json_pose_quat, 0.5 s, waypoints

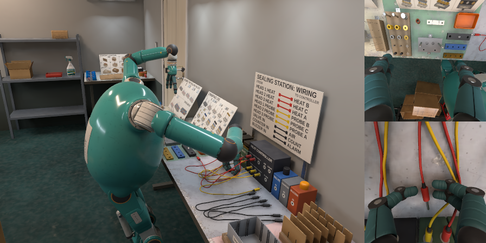R 469 -148 0, -1 5 -100, -9 99 5, 25, tips 0 -22 129, 12 20 130, -12 21 131. L 300 360 337, 0 0 -100, 0 -100 0, 126, tips 0 75 145, 12 -74 147, -12 -74 147. Base. Camera -164 -1268 733, 29 89 -34, 95 -31 1
{"right": {"position": [0.469, -0.148, 0.000], "rotation": [0.004, 0.045, -0.999, -0.027], "gripper": 0.025, "thumb": [0.000, -0.022, 0.129], "index": [0.012, 0.020, 0.130], "middle": [-0.012, 0.021, 0.131]}, "left": {"position": [0.300, 0.360, 0.337], "rotation": [0.001, 1.000, 0.001, 0.000], "gripper": 0.126, "thumb": [0.000, 0.075, 0.145], "index": [0.012, -0.074, 0.147], "middle": [-0.012, -0.074, 0.147]}, "base": [0.000, 0.000, 0.000]}

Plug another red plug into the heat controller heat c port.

{"right": {"position": [0.474, -0.150, -0.002], "rotation": [0.004, 0.045, -0.999, -0.026], "gripper": 0.011, "thumb": [0.000, -0.016, 0.130], "index": [0.012, 0.011, 0.130], "middle": [-0.012, 0.012, 0.131]}, "base": [0.000, 0.000, 0.001]}
